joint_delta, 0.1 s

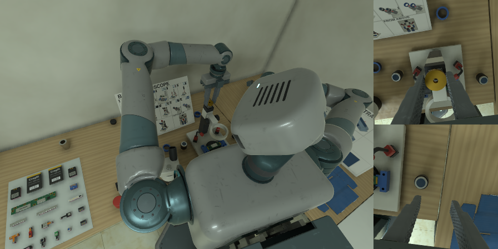R joints 80 69 -83 128 -95 90 -131, 458 -358 172, 0 0 -100, 17 -98 0, 53. L joints 105 -1 -99 88 105 -82 97, 542 -136 277, 1 0 -100, 17 -98 0, 37. Torso joints 751. Base. Camera -62 220 909, 59 -24 -77, -29 -95 8

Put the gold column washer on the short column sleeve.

L494500496501494504501490 B500500500
